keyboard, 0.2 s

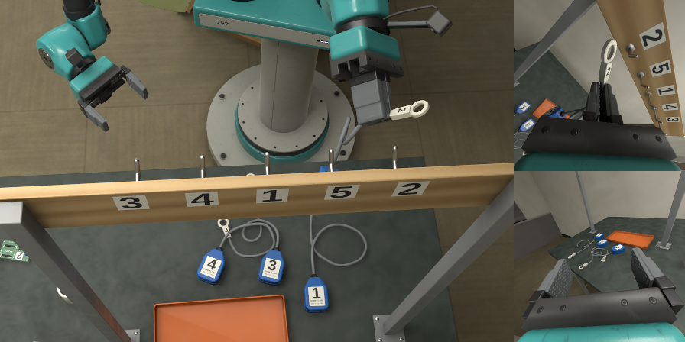R -246 1161 678, 72 3 -70, -70 1 -72, 94. L 167 745 428, 12 28 -95, -66 -69 -28, 5. Camera 1379, 2 91 42, 100 -2 0

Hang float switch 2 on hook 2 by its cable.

L> a1 r1 i1 l1 x5
